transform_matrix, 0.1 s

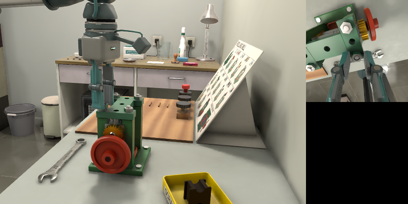R 749 -3 167, 0 0 -100, -26 -97 0, 25. Base. Camera 931 -569 336, -13 95 -28, 99 14 3
matrix: 0.966 -0.259 0.002 0.749 -0.259 -0.966 0.001 -0.003 0.002 -0.002 -1.000 0.167; gripper: 0.025
base: 0.000 0.000 0.000

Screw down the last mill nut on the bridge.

matrix: 0.943 0.334 0.001 0.749 0.334 -0.943 0.002 -0.003 0.002 -0.002 -1.000 0.167
